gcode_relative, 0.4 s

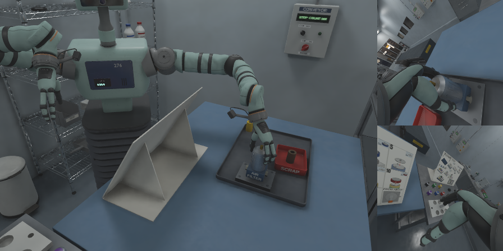R 473 -119 1133, 0 0 -100, 100 0 0, 81, tips 13 -10 103, 18 89 104, 3 89 105. L 555 498 956, -1 -1 -100, -96 -29 1, 60, tips 13 -3 105, 20 -75 106, 5 -75 105. Base. Camera 1164 127 1454, -85 17 -50, 19 98 2

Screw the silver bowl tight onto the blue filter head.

T1 G91 G1 X0.4 Y-0.1 Z-0.2
T2 G91 G1 X0.7 Y1.1 Z0.3 A0.2 B-0.1 C46.5 S59.8
